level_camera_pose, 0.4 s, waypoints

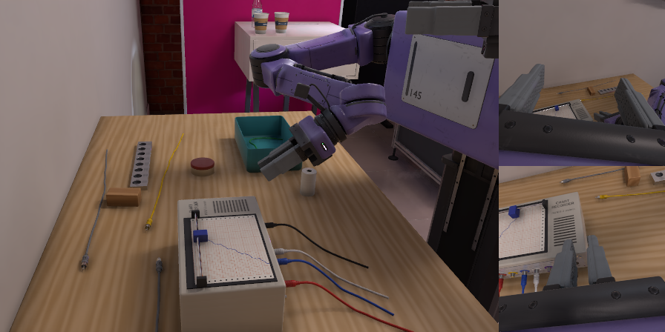R 45 363 748, -81 57 -13, -15 0 99, 19. L 206 64 565, -94 7 33, 33 2 94, 94. Base. Camera 1297, 1 43 90, 100 -3 0
R511591437419557487485500599019 L552516391406507533533502594094 B500500500

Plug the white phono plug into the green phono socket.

R523609412419558487484500599019
